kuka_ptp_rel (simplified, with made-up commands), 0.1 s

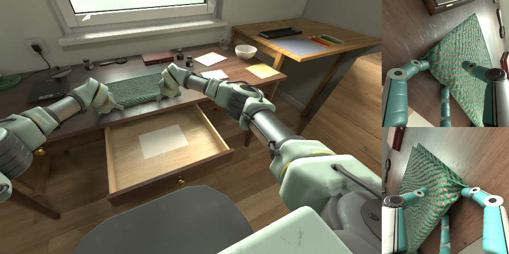R joints 76 21 -77 57 -150 64 25, 795 -185 779, 68 1 -73, -73 -2 -68, 73, tips 0 -45 146, 38 22 146, -39 22 147. L joints 83 11 -92 53 -147 64 40, 790 93 779, 68 2 -73, 73 2 68, 74, tips 0 45 147, 39 -22 146, -39 -22 147. Torso joints 216. Base. Head -23 46. Camera 102 -32 1252, 64 -27 -72, -39 -92 0

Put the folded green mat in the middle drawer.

R: PTP_REL {A1 -0.01, A2 -0.06, A3 0.02, A4 -0.16, A5 0.06, A6 -0.06, A7 -0.08}
R: GRIP(74.0)
L: PTP_REL {A1 -0.03, A2 -0.06, A3 0.02, A4 -0.16, A5 0.06, A6 -0.06, A7 -0.09}
L: GRIP(74.0)
